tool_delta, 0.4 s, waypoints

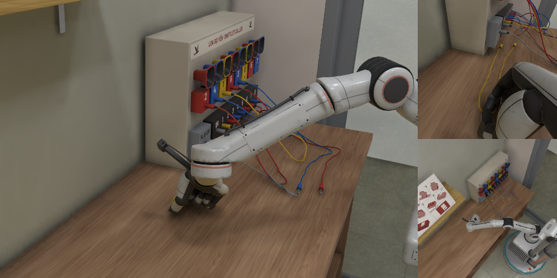R -52 684 1209, -44 88 18, 39 0 92, 0, tips 25 57 155, 26 74 157, 9 62 95, -14 58 85, -30 58 76. Base. Camera 684, 2 37 93, 100 -4 0

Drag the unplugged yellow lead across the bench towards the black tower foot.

R450450467507500486500t499502499i501497498m500500501r500500499l500500501 B500501500
